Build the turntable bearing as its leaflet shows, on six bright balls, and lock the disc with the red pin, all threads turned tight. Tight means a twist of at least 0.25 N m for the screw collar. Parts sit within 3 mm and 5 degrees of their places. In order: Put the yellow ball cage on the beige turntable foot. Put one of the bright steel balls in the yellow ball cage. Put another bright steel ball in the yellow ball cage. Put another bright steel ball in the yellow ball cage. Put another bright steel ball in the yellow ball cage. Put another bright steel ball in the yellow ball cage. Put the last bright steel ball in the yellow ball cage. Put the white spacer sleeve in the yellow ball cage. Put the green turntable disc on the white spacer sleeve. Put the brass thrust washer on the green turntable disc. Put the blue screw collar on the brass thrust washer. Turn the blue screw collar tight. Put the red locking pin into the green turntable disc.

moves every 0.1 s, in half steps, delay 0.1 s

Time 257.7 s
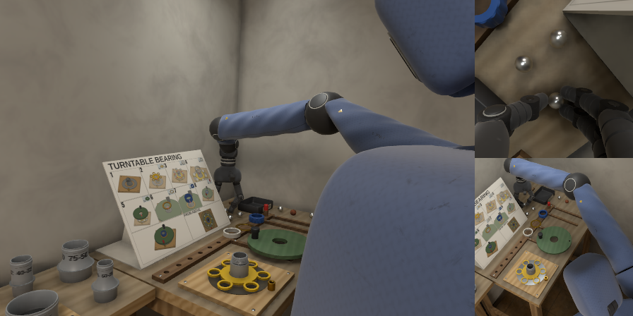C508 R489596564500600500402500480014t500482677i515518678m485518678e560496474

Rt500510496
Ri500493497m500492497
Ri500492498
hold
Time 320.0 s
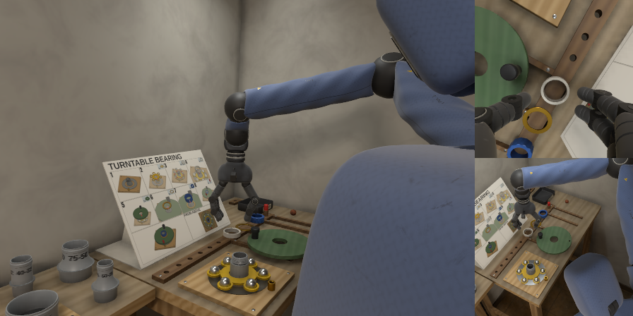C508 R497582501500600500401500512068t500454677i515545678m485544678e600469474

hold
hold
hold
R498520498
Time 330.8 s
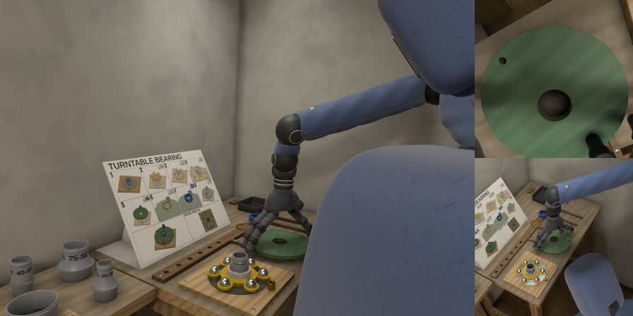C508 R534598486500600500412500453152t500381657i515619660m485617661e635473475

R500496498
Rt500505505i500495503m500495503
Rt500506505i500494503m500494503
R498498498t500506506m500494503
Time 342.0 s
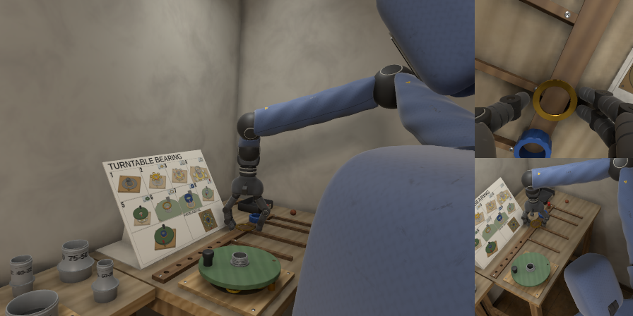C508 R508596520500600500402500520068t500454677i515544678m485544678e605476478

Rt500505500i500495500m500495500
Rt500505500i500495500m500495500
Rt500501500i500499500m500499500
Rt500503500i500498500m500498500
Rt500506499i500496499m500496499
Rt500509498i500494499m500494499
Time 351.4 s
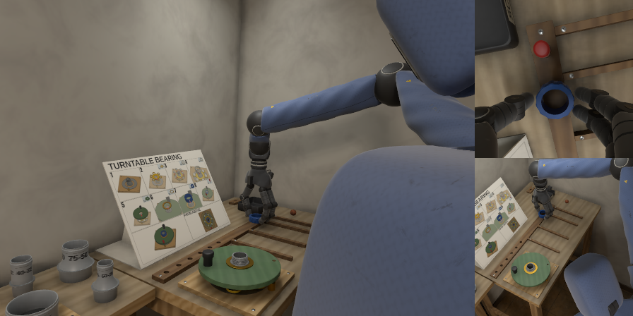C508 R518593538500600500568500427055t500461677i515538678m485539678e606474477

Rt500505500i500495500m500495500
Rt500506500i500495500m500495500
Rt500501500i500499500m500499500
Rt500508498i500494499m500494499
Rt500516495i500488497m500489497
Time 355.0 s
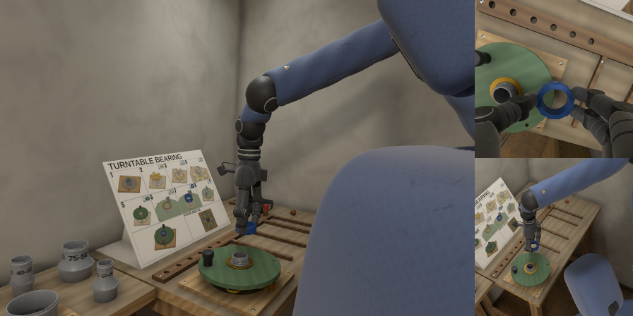C508 R505573453500600501514499599047t500465676i515535678m485535678e606437447

R481496403498426500500e477478473
R484500413496436500500e475484477
R489510440496458500500e480496491
R492518468498478500500e484508507
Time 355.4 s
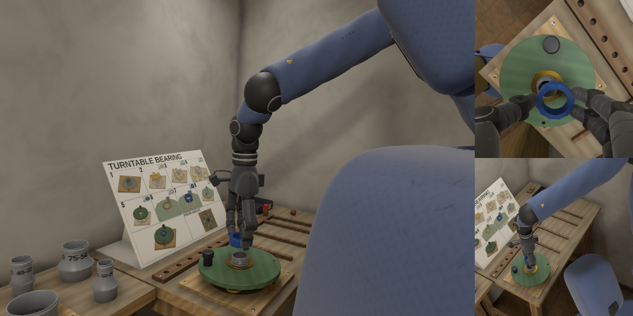C508 R502574436500600501468499595047t500465676i515535678m485535678e600432441

R497512488498492500500
R498502498
hold
hold
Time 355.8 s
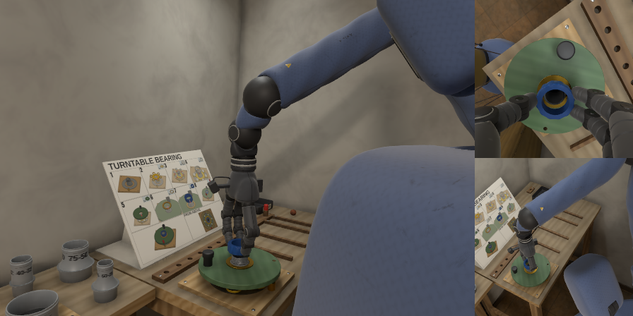C508 R502576435500600500464500593047t500465676i515535678m485535678e599433442

R500508496
R502518496
R500518498
R498512498
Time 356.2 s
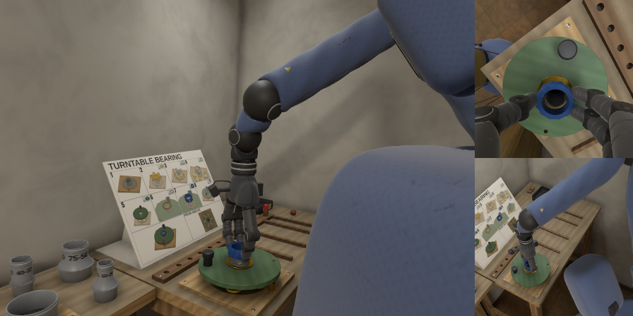C508 R502579434500600500464500593047t500465676i515535678m485535678e598435444

hold
hold
R498500498
hold
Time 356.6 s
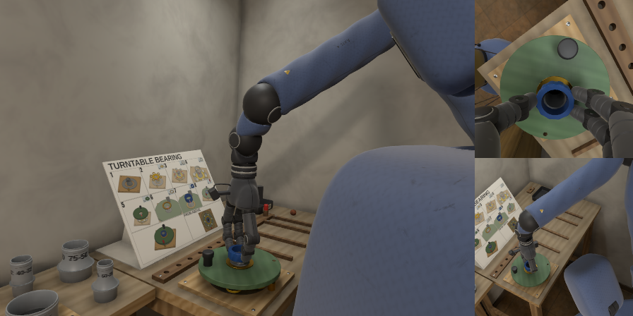C508 R502580434500600500464500593047t500465676i515534678m485534678e598435444

hold
R498498498500542500500t500526491i500479494m500480494
R496498498500582500500t500527491i500478494m500479494e503518522
R496500498498596500500m500478494
R496498498500598498500t500528491e503522524
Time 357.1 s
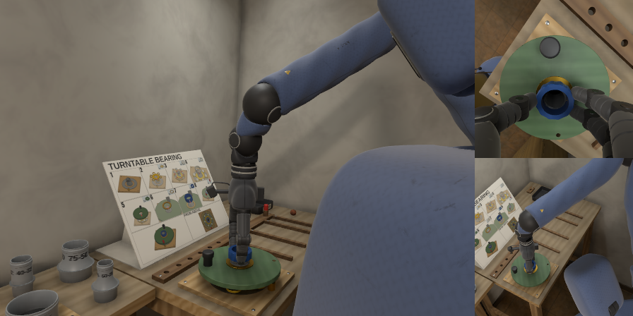C508 R502580434500600500513500599046t500465676i515534678m485534678e598438448

R496498498500598498500
R496500498500598500500e503522524
R498500500500598500500
R498498500500596500500
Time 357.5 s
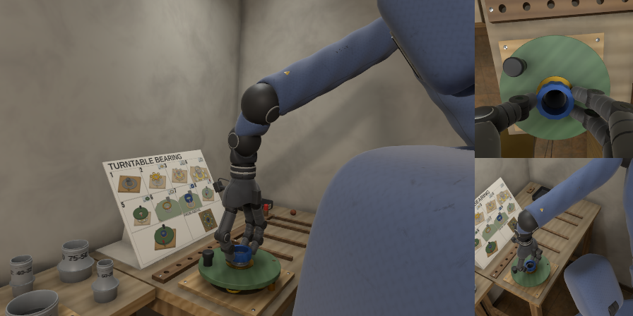C508 R502580434500600500577500564046t500465676i515534678m485534678e599442453

R498498500500598500500e505524522
R498500500500598500500
R498498500500598500500e505522520
R500498500500596500500
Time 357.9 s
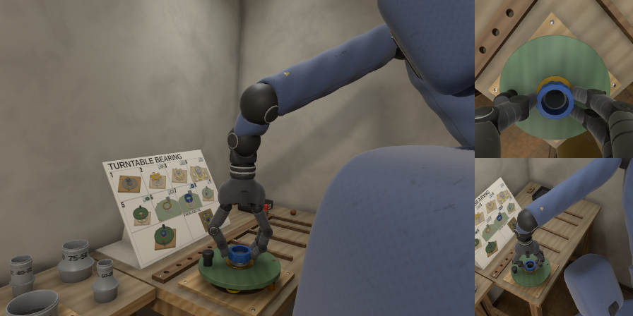C508 R501580435500600500600500494046t500465676i515534678m485534678e600447457

R500500500500596500500
R500498500500596500500e503522520
R500498500500592500500
R500500498500592500500e503520516
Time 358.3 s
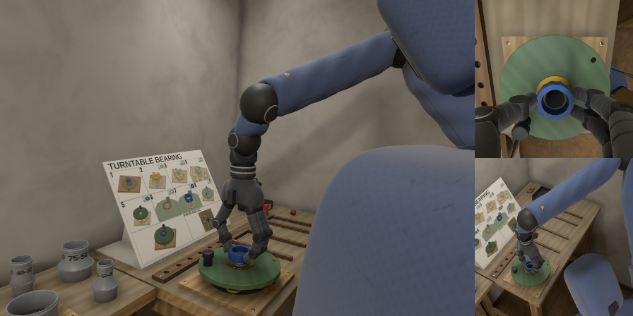C508 R502580435500600500570500429046t500465676i515534678m485534678e601452461

R502498498500592498500
R502498498500594498500
R502498498502594500500e503520516
R502498498502592500500
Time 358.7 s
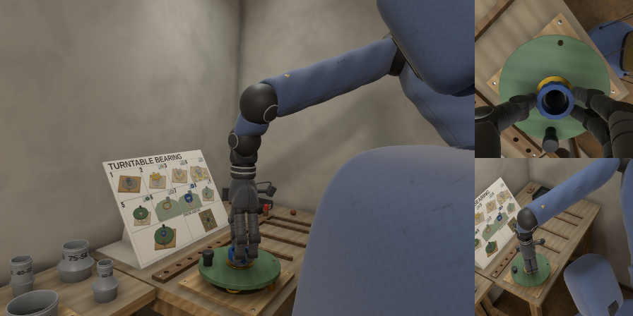C508 R502580435500600500498500400046t500465676i515534678m485534678e601456465

R502498498500592500500e501520512
R500498496500594498500
R500498496500592498500
R500498496500592500500e503520514
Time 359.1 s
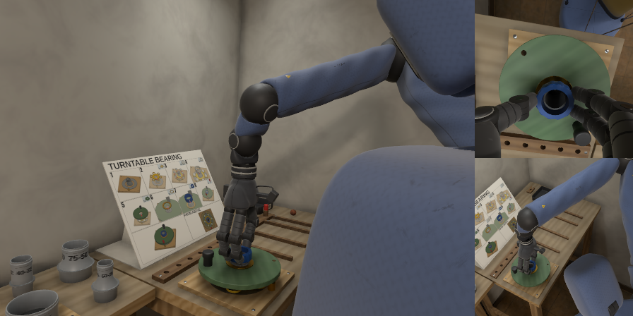C508 R502580435500600500439500420046t500466676i515534678m485534678e602460468

R500498496502592500500
R500498496502594498500e499516512
R500498496500594498500
R500498496500592500500e501520512
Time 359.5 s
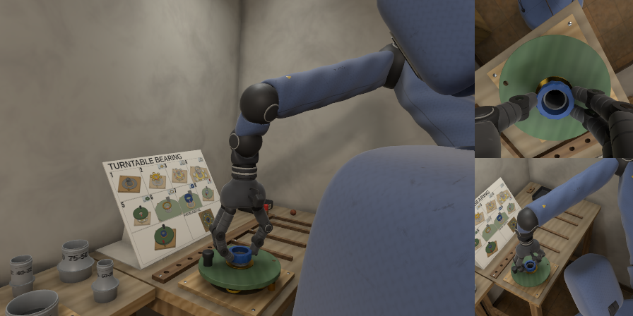C508 R502580435500600500402500479046t500465676i515534678m485534678e602464470

R500498496500590500500
R498498496500564498500
R498498496500526498500
hold
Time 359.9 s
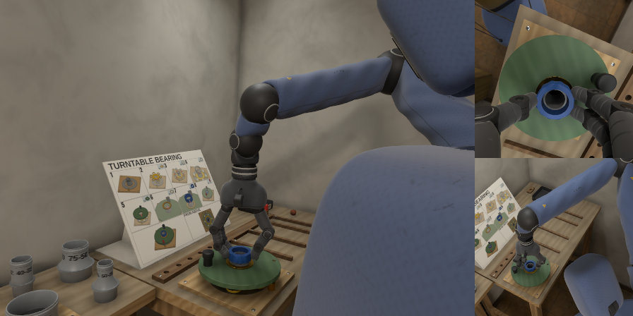C508 R502581435500600500403500526046t500465676i515534678m485534678e601467472

hold
Rt500518495i500485497m500486497
Rt500504499i500496499m500497499
Rt500499500i500501500m500501500
Rt500498500i500502500m500502500
Rt500497500i500503500m500503500
Rt500496500i500504500m500504500
Rt500496500i500504500m500505500
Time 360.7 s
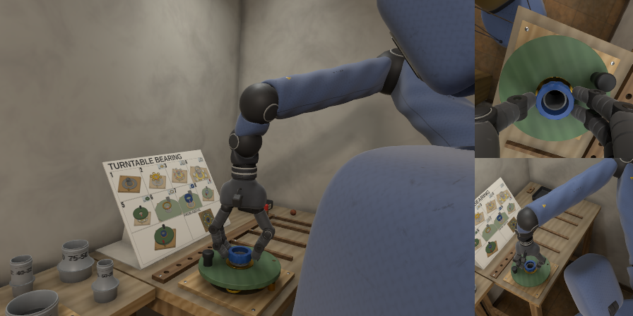C508 R502580434500600500403500525054t500461677i515538678m485538678e601467472

Rm500503500
R500496498500496500500i500501500m500501500
R500492498500480500500e506490494
R500488498500458500500e506484490
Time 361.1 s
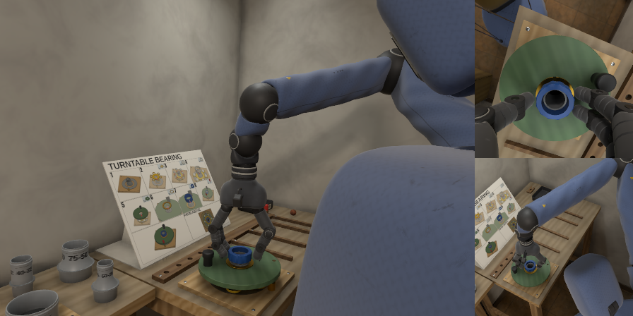C508 R502580435500600499402500519059t500459677i515540678m485541678e602466471

R498492498502434500500e504484492
R498496500500416500500e502486492
R498498500500408500500
R498498500500408500500e504486492
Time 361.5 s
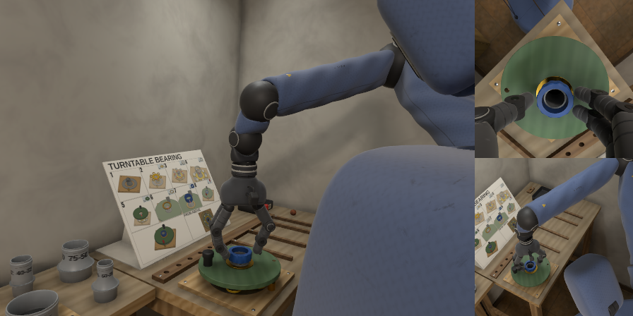C508 R502579435500600500412500452059t500458677i515540678m485541678e602462469

R498498498500408500500
R498498498500408500500e504486490
R498498498500408500500
R498498498500408500500e501484488
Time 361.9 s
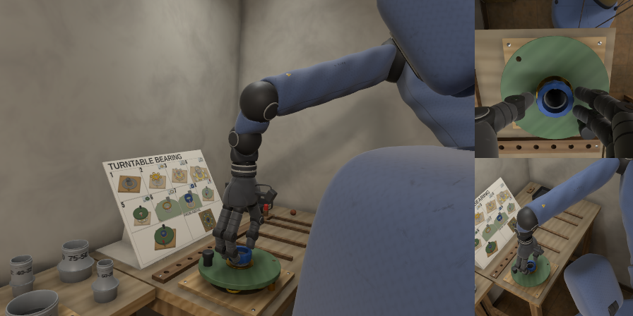C508 R502579435500600500457500410059t500458677i515540678m485541678e602458466

R498498498500408500500
R498498498500406500500e501482488
R498498498500404502500
R498498498500404502500e501482488
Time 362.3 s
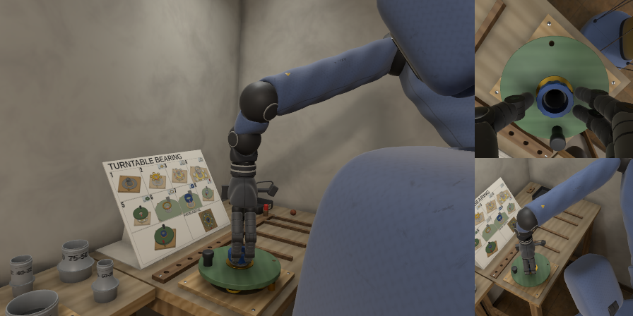C508 R502579435500600500526500403059t500458677i515540678m485540678e601454463

R498498496500402500500
R498496496500404500500
R496498496500404500500e499484484
R498498498500402500500
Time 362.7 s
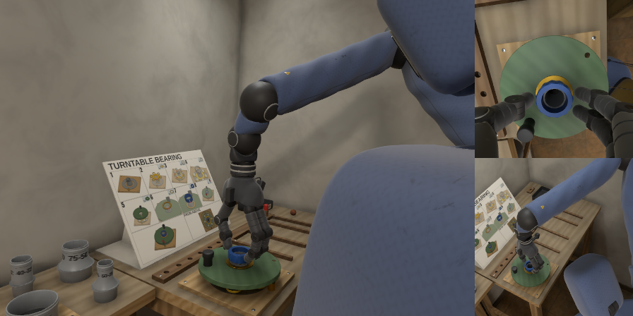C508 R502579435500600500585500447059t500458677i515540678m485540678e600450459

R498498496500404500500e499482484
R498496496500406502500
R498498496500404500500e499482484
R500498496500402500500
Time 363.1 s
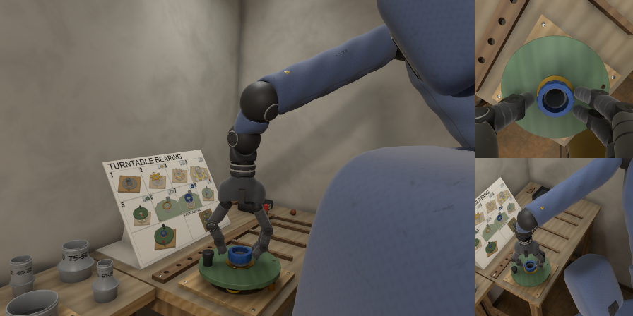C508 R502579435500600500598500518059t500458677i515540678m485540678e600445455

R498496496500402500500e499480482
R500498496500406500500
R500498496500404500500e499482482
R500498498500404500500
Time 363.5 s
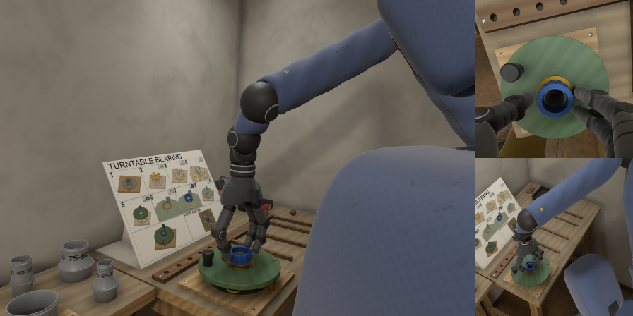C508 R502579434500600500560500580059t500458677i515540678m485540678e599441451

R500498498498404500500e499482482
R500498496498404500500
R500498496500402502500
R500500498500416502500e497486484
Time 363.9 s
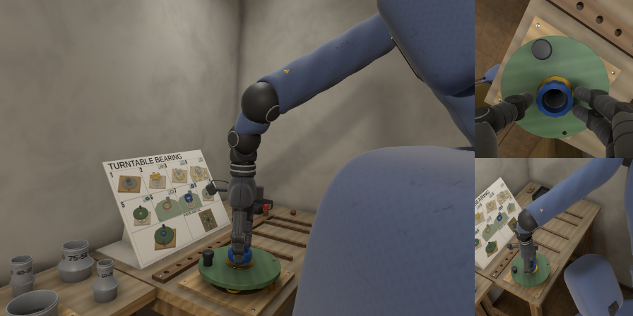C508 R502579434500600500481500598059t500458677i515540678m485540678e598437446

R500504500500442500500
R500506498500466500500t500505500i500495500m500495500
R500502498500486500500
Rt500505500i500495500
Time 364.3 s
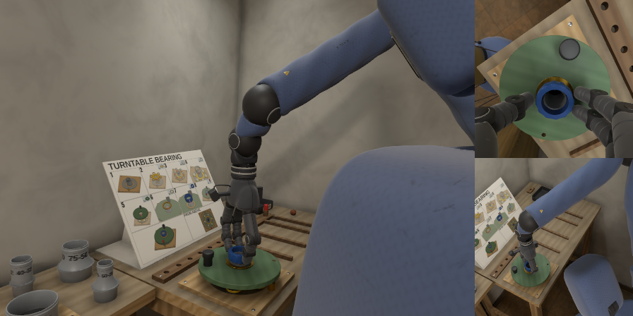C508 R502580434500600500460500592053t500462677i515537678m485537678e597435444

R498498496t500501500i500495500m500495500
Rt500501500i500499500m500499500
Rt500511497i500492498m500492498
Rt500522494i500485496m500485496
Rt500529490i500479494m500479494
R498498498500520500500t500527491
R498498498500560500500t500527490i500478494m500478494
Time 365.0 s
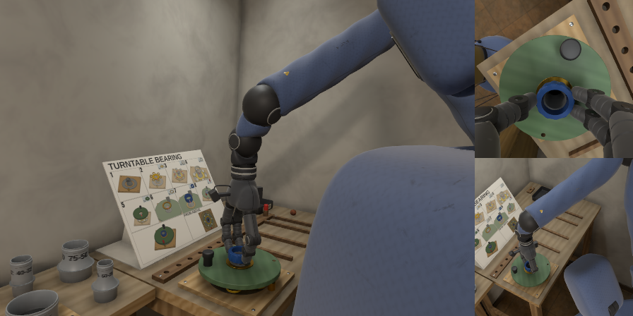C508 R502581434500600500462500593047t500465676i515534678m485536677e597436445

R498498498500586500500t500527491e503518520
R496498498500592500500
R496498498500594498500
R498498498500594498500e503522524
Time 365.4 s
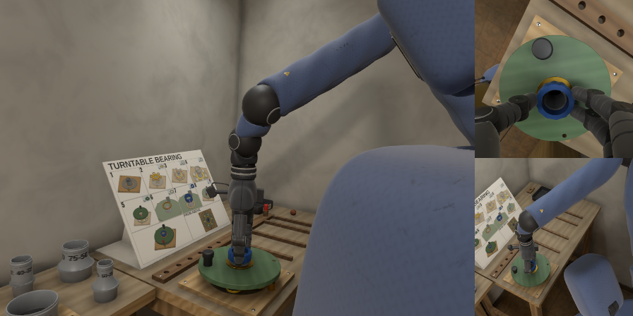C508 R502581434500600500524500597047t500465676i515534678m485535677e598440450

R498498500500594500500
R498498500500594500500
R498498500500594500500e503520520
R498498500502594498500
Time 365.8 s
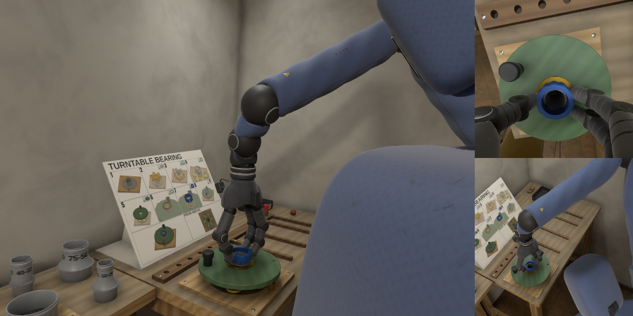C508 R501581435500600500582500557047t500465676i515534678m485535677e599444454

R498498500502594498500
R500498500500592500500e507522520
R500498500500594500500
R500498500500594500500
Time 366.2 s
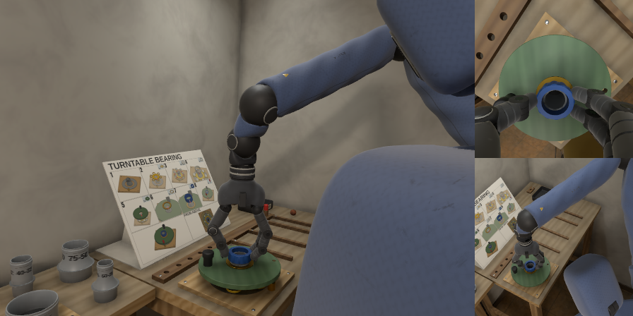C508 R501581435500600500598500479047t500465676i515534678m485535677e600449458

R500498500502594500500e503520518
R500498500502592498500
R500498498500592498500e501520516
R500498498500594500500
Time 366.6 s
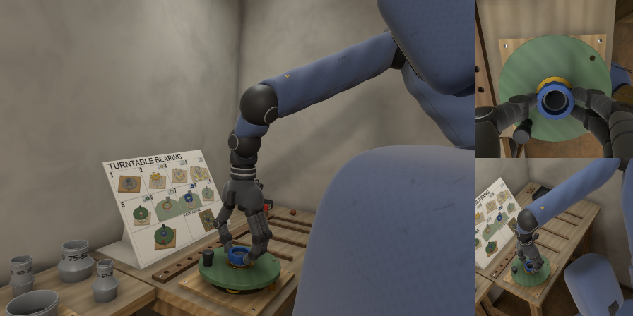C508 R502581435500600500567500425047t500465676i515534678m485535677e600453462

R502498498500594500500e505520516
R502498498500592498500
R500498498500594498500e503520516
R500498498500592500500
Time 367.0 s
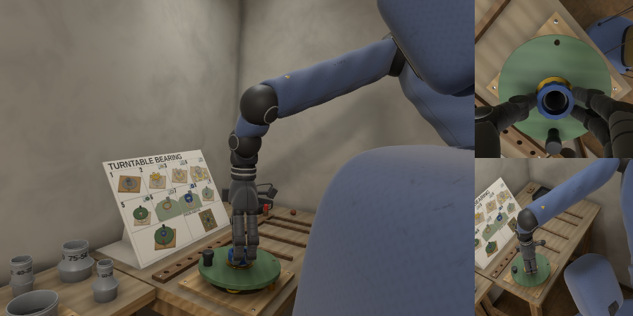C508 R502581435500600500491500400047t500465676i515534678m485535677e601457465

R502498496500594500500e503520514
R500498496500594498500
R500498496500594498500
R500498496500594500500e503520514
